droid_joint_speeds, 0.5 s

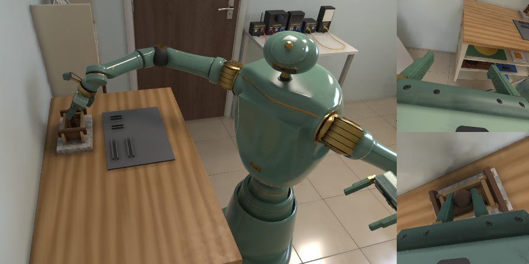R joints 113 64 -104 70 -130 73 29, 645 -581 977, 48 -34 -81, -59 -81 -1, 32. L joints -44 30 97 140 -82 93 -62, 254 410 1063, 76 -44 -48, -51 -86 -2, 110. Torso joints 248. Base. Camera 978 508 1728, -55 -57 -62, -75 66 6

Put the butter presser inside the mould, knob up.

[-0.02, 0.00, 0.00, -0.01, 0.01, -0.01, 0.00, 0.51, 0.00, 0.00, 0.00, 0.00, 0.00, 0.00, 0.00, 0.00, 0.000, 0.000, 0.000, 0.000]
